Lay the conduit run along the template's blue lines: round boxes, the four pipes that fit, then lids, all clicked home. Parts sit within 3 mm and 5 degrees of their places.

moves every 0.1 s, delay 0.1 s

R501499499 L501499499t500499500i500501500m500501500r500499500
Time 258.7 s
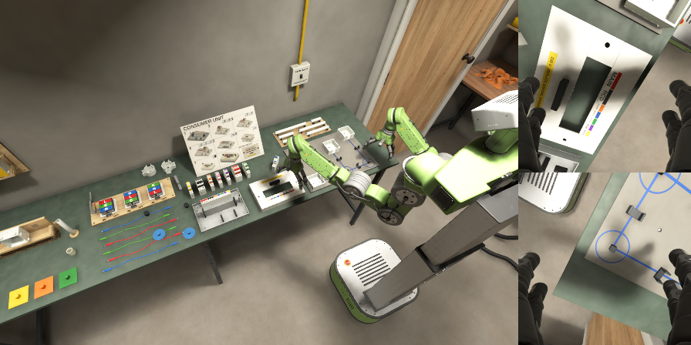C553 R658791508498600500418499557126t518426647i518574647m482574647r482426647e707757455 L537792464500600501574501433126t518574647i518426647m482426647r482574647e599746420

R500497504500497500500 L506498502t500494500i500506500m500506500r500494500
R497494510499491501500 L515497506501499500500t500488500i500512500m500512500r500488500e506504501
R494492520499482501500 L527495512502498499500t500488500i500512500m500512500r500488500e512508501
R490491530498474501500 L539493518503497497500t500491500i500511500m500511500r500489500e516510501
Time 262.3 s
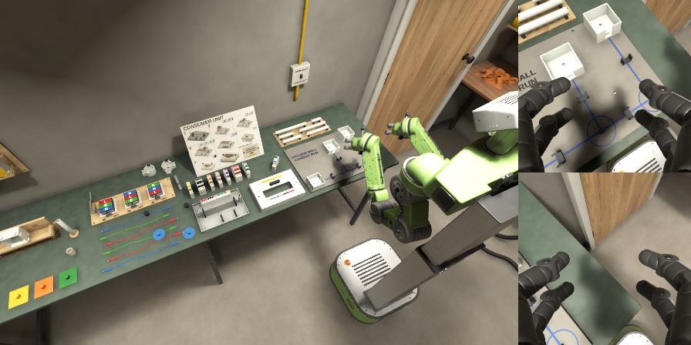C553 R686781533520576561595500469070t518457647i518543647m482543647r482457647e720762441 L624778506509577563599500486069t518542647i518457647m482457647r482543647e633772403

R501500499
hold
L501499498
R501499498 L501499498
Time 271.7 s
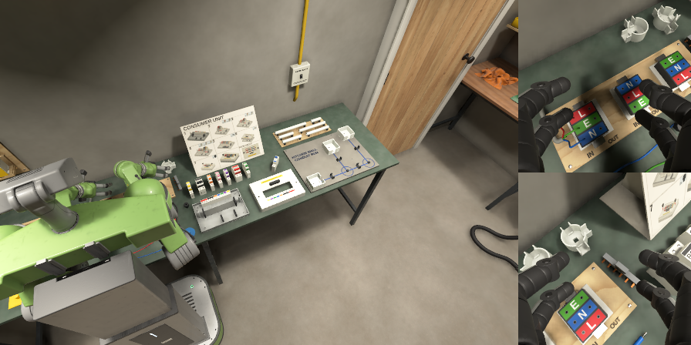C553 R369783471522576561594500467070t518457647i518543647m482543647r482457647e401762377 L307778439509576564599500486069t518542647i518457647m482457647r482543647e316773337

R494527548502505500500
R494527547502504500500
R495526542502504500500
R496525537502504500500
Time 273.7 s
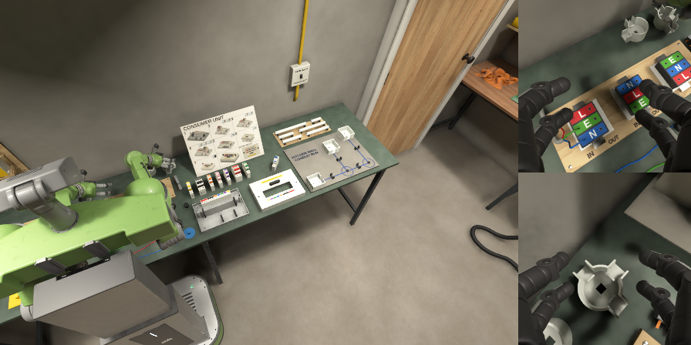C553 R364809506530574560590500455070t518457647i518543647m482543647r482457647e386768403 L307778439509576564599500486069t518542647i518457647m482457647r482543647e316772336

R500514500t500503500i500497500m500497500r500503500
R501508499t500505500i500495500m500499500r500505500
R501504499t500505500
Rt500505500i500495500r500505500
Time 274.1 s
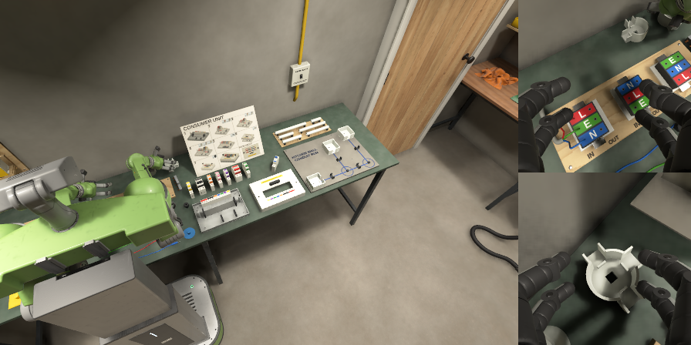C553 R363815507530574560590500456066t518459647i518541647m482543646r482459647e386769404 L307778439509576564599500486069t518542647i518457647m482457647r482543647e316772336

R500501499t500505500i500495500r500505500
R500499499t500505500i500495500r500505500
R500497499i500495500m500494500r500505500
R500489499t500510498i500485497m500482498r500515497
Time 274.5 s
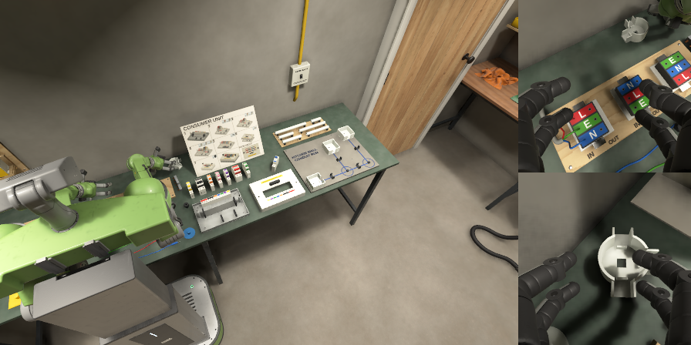C553 R363816507530574560590500456054t518465647i518535647m482543647r482465647e386769404 L307778439509577564599500486069t518542647i518457647m482457647r482543647e316772336

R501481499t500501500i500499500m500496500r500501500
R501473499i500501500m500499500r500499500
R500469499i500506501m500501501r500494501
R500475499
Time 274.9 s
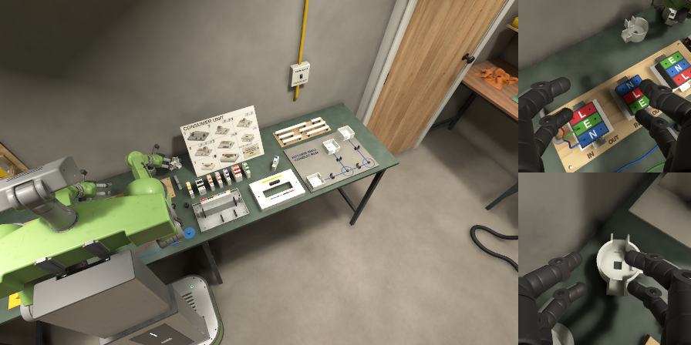C553 R363809507529574560590500456045t518469646i518530646m482534646r482470646e386767404 L307778439509576564599500486069t518542647i518457647m482457647r482543647e316772336

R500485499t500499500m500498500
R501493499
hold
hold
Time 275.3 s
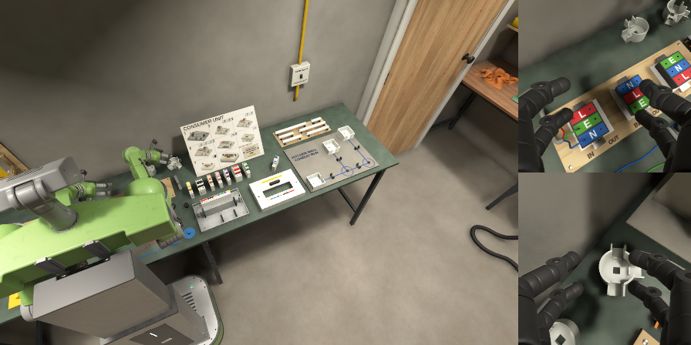C553 R363801507529574560590500456049t518467647i518532646m482533647r482468646e386765404 L307778439509576564599500486069t518542647i518457647m482457647r482543647e316772336

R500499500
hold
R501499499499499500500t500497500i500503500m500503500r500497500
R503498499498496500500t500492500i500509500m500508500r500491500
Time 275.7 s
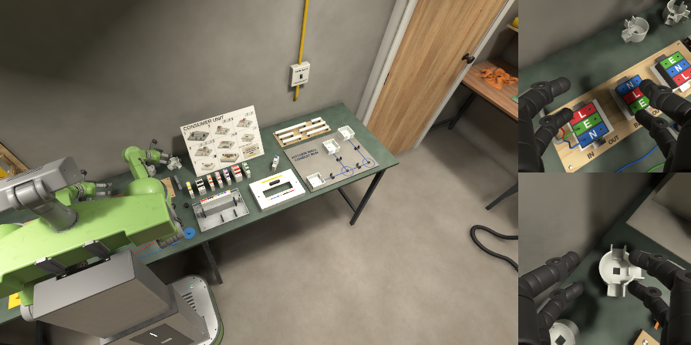C553 R363801507530574560590500456049t518467647i518532646m482533646r482468646e386765405 L307778439509576564599500486069t518542647i518457647m482457647r482543647e316772336

R506498499497491501500t500490500i500510500m500510500r500490500
R510497499494484502500
R514497500492478503500m500504500
R516497502492475503500t500499500
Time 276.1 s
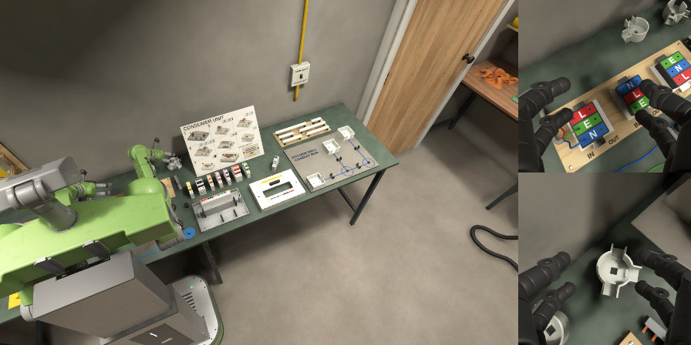C553 R365801507518579559596499472068t518457647i518542646m482542647r482458646e389765403 L307778439509576564599500486069t518542647i518457647m482457647r482543647e316772336

R515499503492474502500
R512503505493476500500
R509507506494480499500
R506509504496487500500
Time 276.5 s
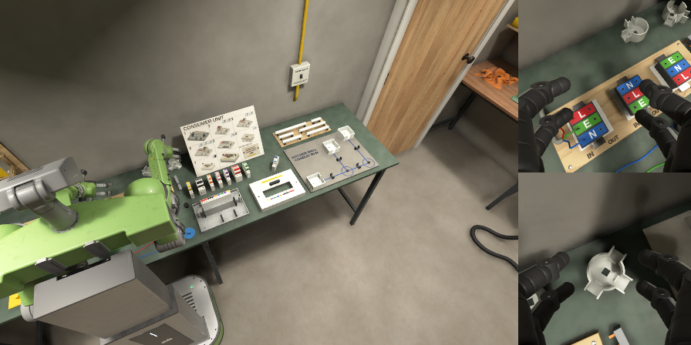C553 R371802509496585552600499508069t518457647i518542646m482543647r482458646e396764404 L307778439509576564599500486069t518542647i518457647m482457647r482543647e316772336

R503508501498494500500
R501505499
R500501499
hold
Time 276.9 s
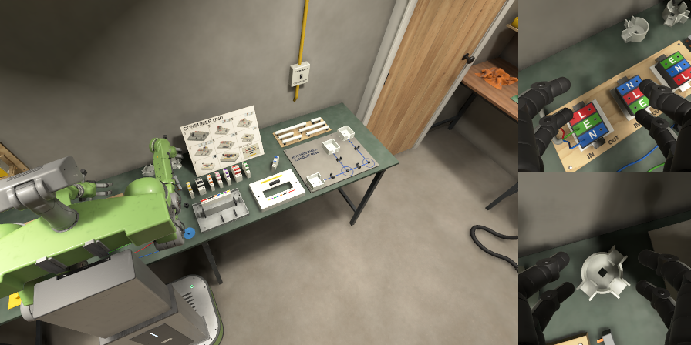C553 R372805510492587549599499517069t518457647i518542646m482543647r482458646e398764406 L307778439509577564599500486069t518542647i518457647m482457647r482543647e316772336

R500499499
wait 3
R499499500
R499499500500499500500
hold
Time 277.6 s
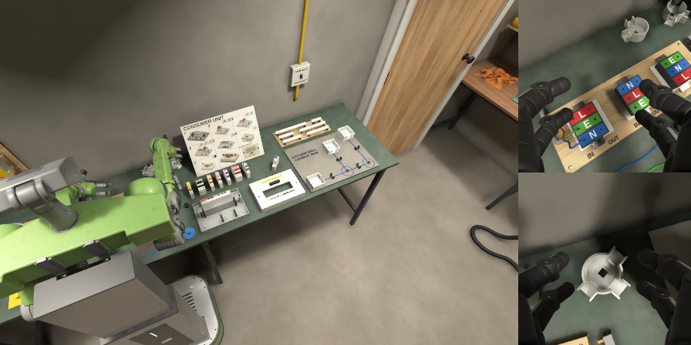C553 R371805510492587549599499517069t518457647i518542646m482543647r482458646e398764406 L307778439509576564599500486069t518542647i518457647m482457647r482543647e316772336

hold
R499505502
R498512506501500501500
R497517507
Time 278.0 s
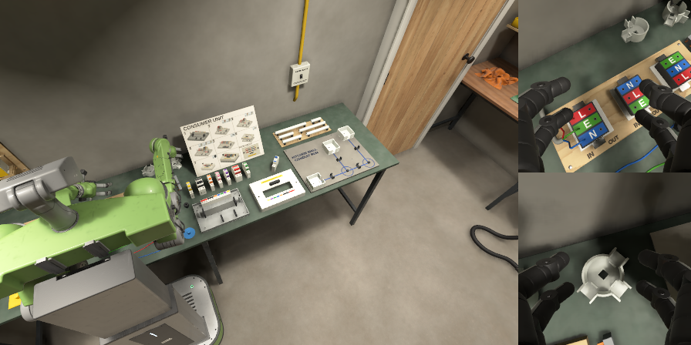C553 R371806511492587549598500518069t518457647i518542646m482543647r482458646e397764407 L307778439509576564599500486069t518542647i518457647m482457647r482543647e316772336

R498519506
R498518502
R499514500t500503500i500497500m500497500r500503500
R500508499t500505500i500495500m500495500r500505500
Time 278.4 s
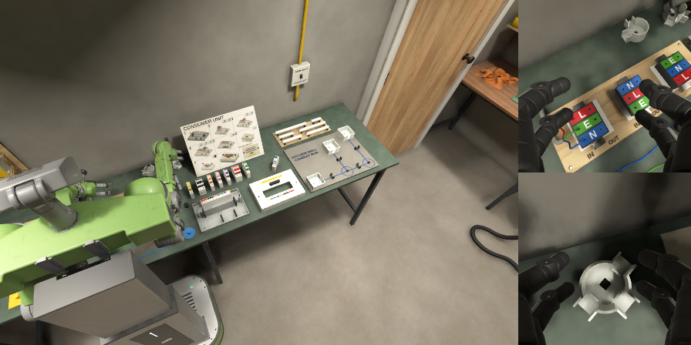C553 R370814513491587549598500518069t518457647i518542646m482543647r482458646e397766408 L307778439509577564599500486069t518542647i518457647m482457647r482543647e316772336

R501503498t500505500
Rt500505500i500495500m500495500r500505500
R500500499t500505500i500495500m500495500r500505500
Rt500505500i500495500m500495500r500505500
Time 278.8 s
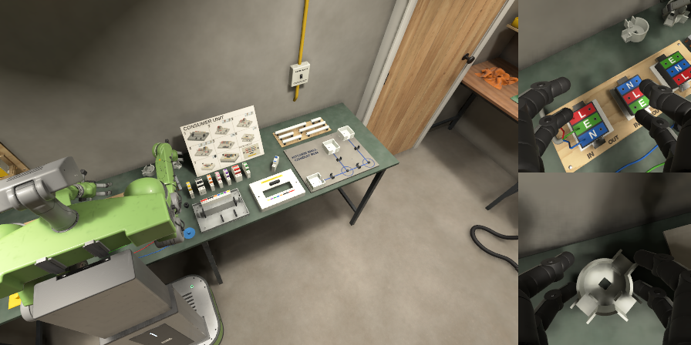C553 R370816513491586549598500518058t518463647i518537646m482537647r482463646e397767408 L307778439509576564599500486069t518542647i518457647m482457647r482543647e316772336

R500497499t500504499i500493499m500492499r500507499
R500489499t500510498i500484497m500482497r500518497
R500481499t500517495i500475493m500471492r500528492
R500473499r500529492
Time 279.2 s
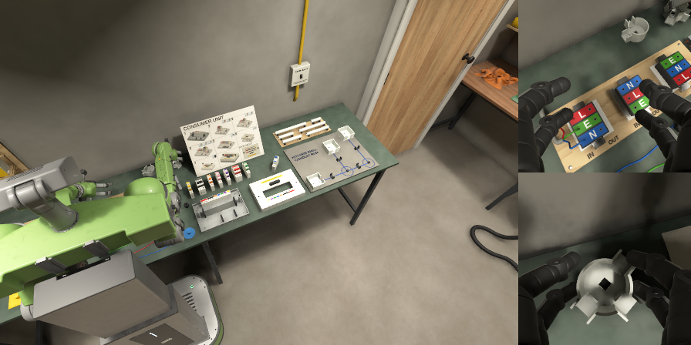C553 R370813513491586549598500518039t518471645i518526645m482535647r482465646e397766408 L307778439509577564599500486069t518542647i518457647m482457647r482543647e316772336

R500469499t500493502i500511503m500498500r500502500
R500475499m500497500r500502501
R500484499r500503501
R500492499t500495501
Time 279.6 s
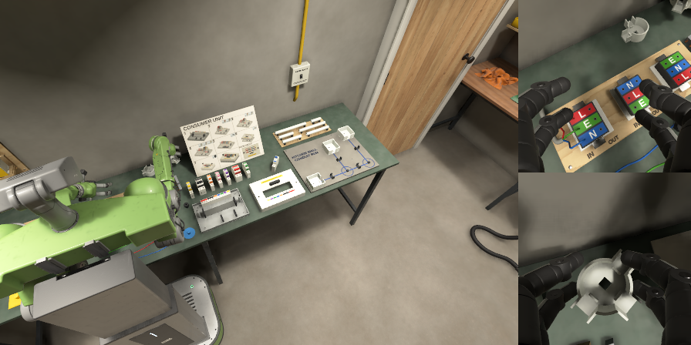C553 R370803513491586550598500518042t518470646i518528646m482536647r482464647e397763409 L307778439509576564599500486069t518542647i518457647m482457647r482543647e316772336

Rm500495499r500506499
Rm500494500
Rr500507499
Rm500493499r500507499
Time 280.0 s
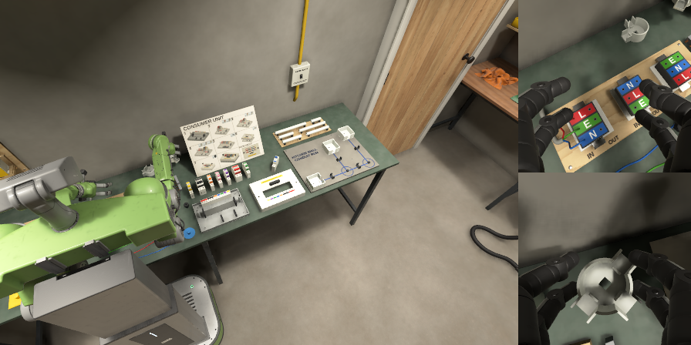C553 R370802513491586549598500518049t518467647i518532647m482536647r482464647e397762409 L307778439509577564599500486069t518542647i518457647m482457647r482543647e316772336

Rm500492499r500507499
R501498496500503500500r500508499 L502501503t500497500i500504500m500504500r500496500
R503495489500509500500m500492499 L506504510501501500500t500492499i500511499m500511499r500489499
R505492479499516500500m500491499r500509499 L513508519501502500500t500497500i500505500m500505500r500495500
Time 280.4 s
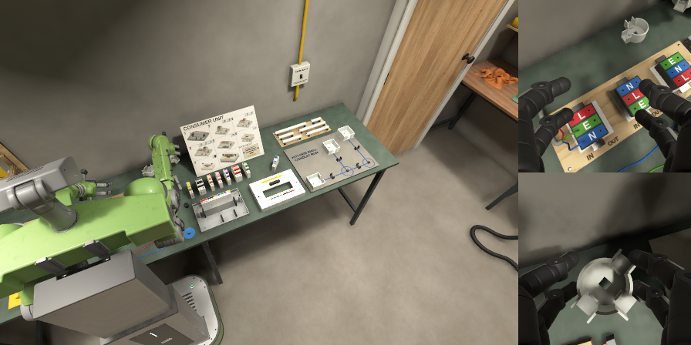C553 R370801512493587550599500514049t518467647i518532647m482536647r482464647e397762409 L307779441509576564599500486067t518541647i518459647m482459647r482541647e316772336

R508489469498524500500r500510499 L519512529501503500500t500502500i500498500m500498500r500502500e499505521
R510488463498530500500m500490498e497496480 L523515537502504500500e500507528
R510488462499532500500r500510498 L525516540502504499500
R511488462499532500500m500489498r500511498 L526516540503504499500
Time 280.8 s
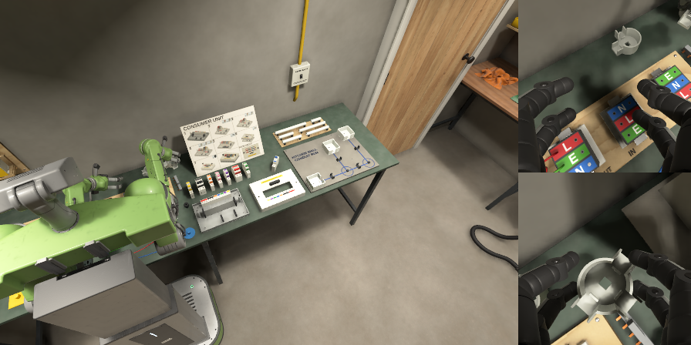C553 R374797499510587548598501478049t518467647i518532647m482536647r482465647e396763401 L316784454512575565598500481065t518541647i518460647m482460647r482540647e316774345

R511489461499532500500m500489498 L526517539503504499500
R512490461499532499500m500488498 L526517539503504500500
R512491462499532499500r500512498e497496493 L525516540502504500500
R512492464499531499500m500487498e497499496 L525516540502505499500e503499520
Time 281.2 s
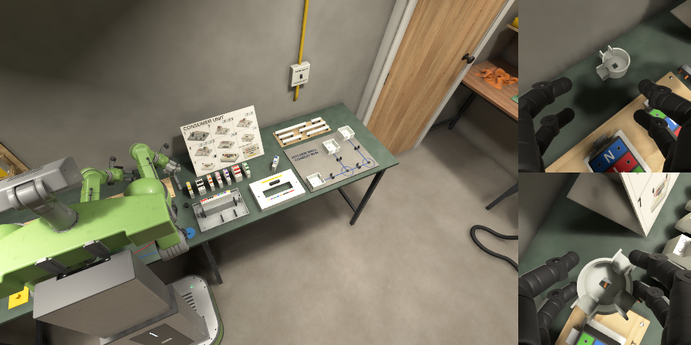C553 R380793483530587538577501437049t518467647i518533647m482536647r482465647e396761394 L326792472516574566597500476067t518541647i518459647m482459647r482541647e317774357

R512494467500529499500r500513497 L525517540503505499500
R509496473500523498500m500486497e499496497 L523517537502504500500e503494517
R507498481499516498500 L521517533502503500500
R504499489499509499500r500514497 L516515525502502499500
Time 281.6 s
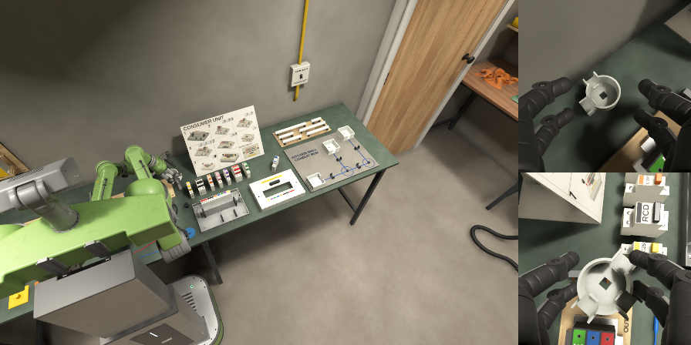C553 R385791470543587525549501413049t518467647i518533647m482535647r482465647e395760391 L337800489521572566595500469067t518541647i518459647m482459647r482541647e320771370

Rm500485497 L510511515
L504508505501501500500
Rr500515497 L501503500
Rm500484497
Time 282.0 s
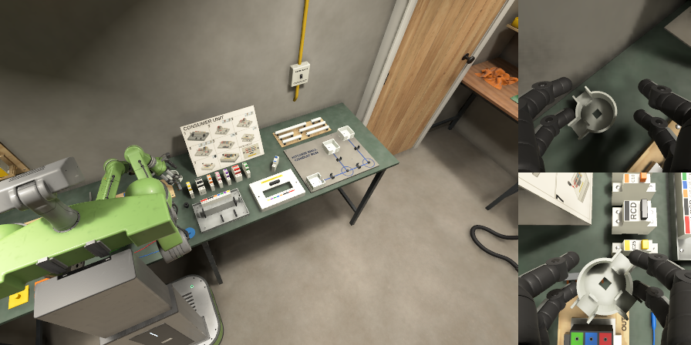C553 R386791469545587522544500410049t518467647i518533647m482535647r482465647e395759391 L341804495523571567595500467067t518541647i518459647m482459647r482541647e321769377

Rr500516497
hold
Rm500483497r500517497
Rm500483496
Rm500482496 L499499500
Rr500518497
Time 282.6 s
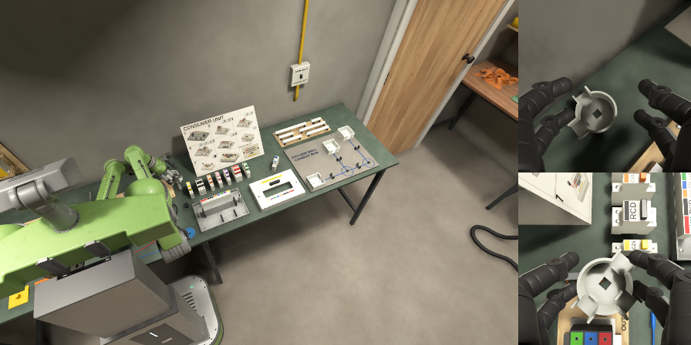C553 R386791469545587522544500410049t518467647i518533647m482535647r482465647e395759391 L341804495523571567595500467067t518541647i518459647m482459647r482541647e321770377

L499500499
Rm500482496r500519497
Rm500481496
Rr500519496 L499500500t500502500i500498500m500498500r500502500
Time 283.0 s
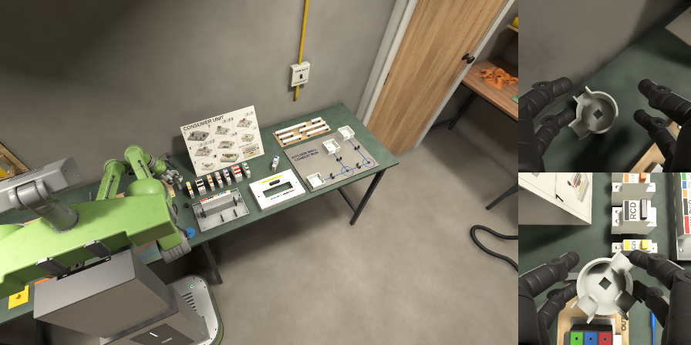C553 R386791469545587522544500410049t518467647i518533647m482535647r482465647e395759391 L340804495523571567595500467067t518541647i518459647m482459647r482541647e321770377

Rr500520496 L498504504
Rm500480496 L496509507t500501500
L496515507
Rr500521495 L498519504
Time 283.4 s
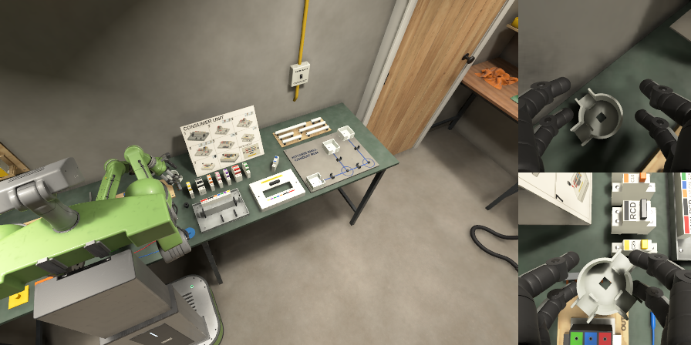C553 R386791469545587522544500410049t518467647i518533647m482535647r482465647e395759391 L339807498523571567595500467070t518543647i518457647m482457647r482543647e321769378

Rm500479496 L499517501
Rm500479495 L500514499t500497500i500503500m500503500r500497500
Rr500522495 L500508499t500495500i500505500m500505500r500495500
Rm500478495 L500503499t500495500
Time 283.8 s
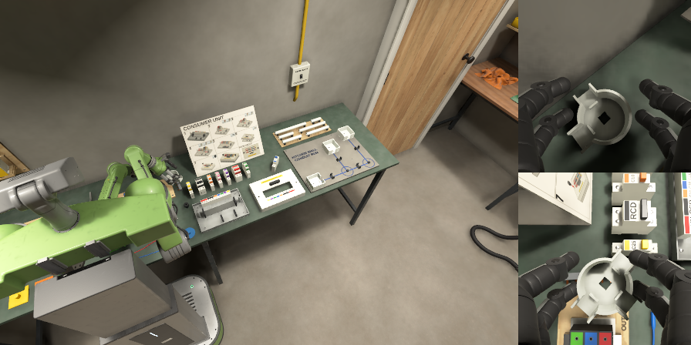C553 R386791469545587522544500410049t518467647i518533647m482535647r482465647e395759391 L339815499523571567595500467068t518542647i518458647m482458647r482542647e321770379

L500501499t500495500i500505500m500505500r500495500
Rm500477495 L500500498500501499500t500495500i500505500m500505500r500495500
Rr500523494 Lt500495500i500505500m500505500r500495500
L499497499500500500500t500497499i500504499m500505499r500495499
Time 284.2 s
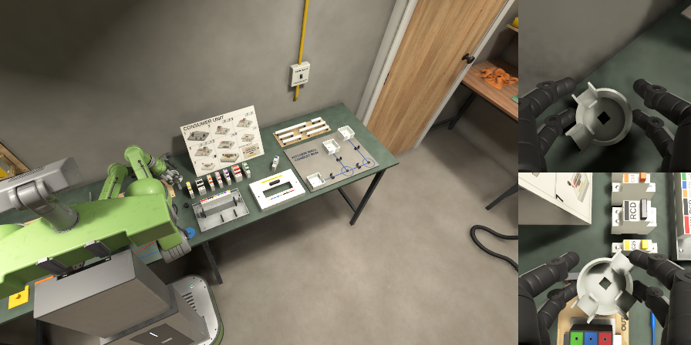C553 R386791469545587522544500410049t518467647i518533647m482535647r482465647e395759391 L339816499524571567594499467056t518535647i518464647m482463647r482537647e320771380

L500489499t500492498i500513497m500514497r500486497
Rm500476494r500524494 L500480499t500485496i500522494m500525494r500475494
L500473499t500483496i500526493m500530492r500470492
L500470499t500506502i500492503m500503501r500497501
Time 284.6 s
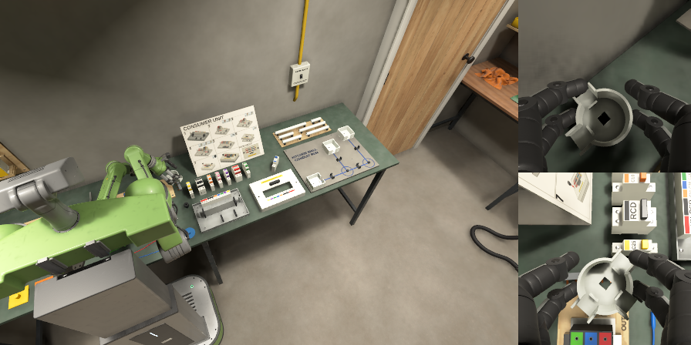C553 R386791469545587522544500410049t518467647i518533647m482535647r482465647e395759391 L339810499524571567594500467028t518524644i518480643m482465646r482535646e320770380

Rm500475494 L500475499i500483505
L500484498
Rr500525493 L500492499m500505500r500495500
Rm500474493 Lr500494499e499504501
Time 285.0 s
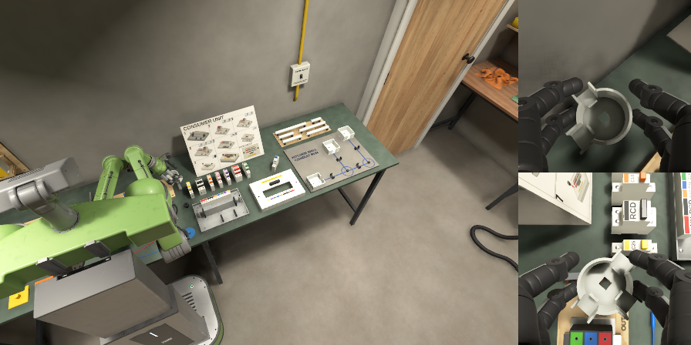C553 R386791469545587522544500410049t518467647i518533647m482535647r482465647e395759391 L339801499524571567594500467048t518532647i518469647m482464647r482536647e320767380

Lm500506499
Lm500507499r500493499
Rm500473493r500526493 Lr500493499
L498499496m500508499r500492499
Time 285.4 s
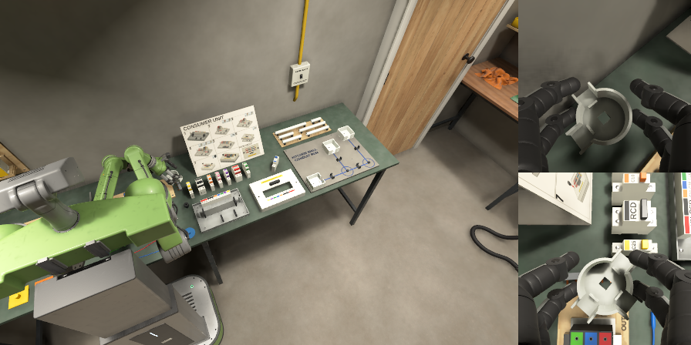C553 R386791469545587522544500410049t518467647i518533647m482535647r482465647e395759391 L339801499524571567594500467050t518533647i518467647m482464647r482536647e320767380

L493497488500499500500
Rm500472493 L486496479500497500500m500509498r500491498
Rr500527493 L477493467500495500500
Rm500472492 L471492458499494500500m500510498r500490498
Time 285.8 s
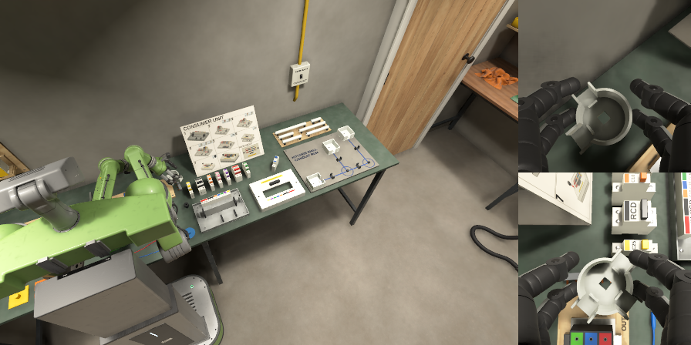C553 R386791469545587522544500410049t518467647i518533647m482535647r482465647e395759391 L335800493522571567595500470050t518533647i518467647m482464647r482536647e320769376

Rr500527492 L468491455499493501500m500510498
Rm500471492 L468492455499493501500m500511498
R500499499r500528492 L469492455498493500500r500489498
L469492456498494500500m500511498
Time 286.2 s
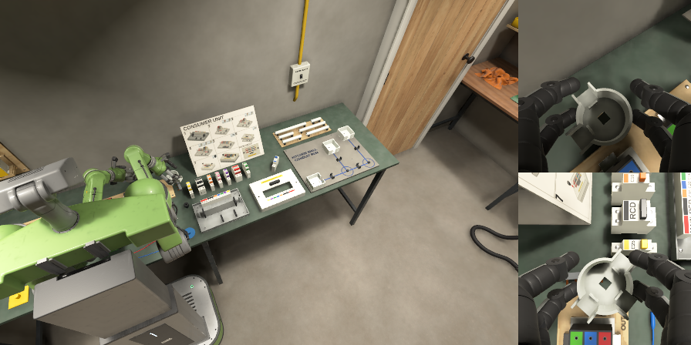C553 R386791468545587522544500410049t518467647i518533647m482535647r482466647e395759391 L321797474514572568598500479050t518533647i518467647m482465647r482536647e317775359

L468492456499494500500m500512498r500488498
Rm500470491 L468493455499493501500
L468492454498493501500m500513498r500487498
Rr500529492 L469492455498493500500
